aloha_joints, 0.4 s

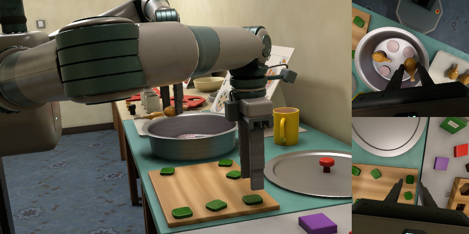R joints 113 68 -112 113 -82 86 46, 522 -421 65, 0 0 -100, -5 -100 0, 52. L joints 112 25 -100 122 -74 80 -56, 459 61 112, 1 1 -100, -51 86 1, 45. Torso joints 564. Base. Camera 244 -1159 391, 17 96 -24, 98 -20 -7
[1.952, 0.441, -1.738, 2.133, -1.284, 1.404, -0.971, 0.35, 1.978, 1.183, -1.956, 1.966, -1.439, 1.506, 0.802, 0.40, 0.564, 0.000, 0.000, 0.000]

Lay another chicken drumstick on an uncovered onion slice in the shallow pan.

[1.875, 0.191, -1.768, 2.071, -1.374, 1.316, -0.807, 0.32, 1.978, 1.181, -1.956, 1.967, -1.438, 1.507, 0.805, 0.40, 0.564, 0.000, 0.000, 0.000]
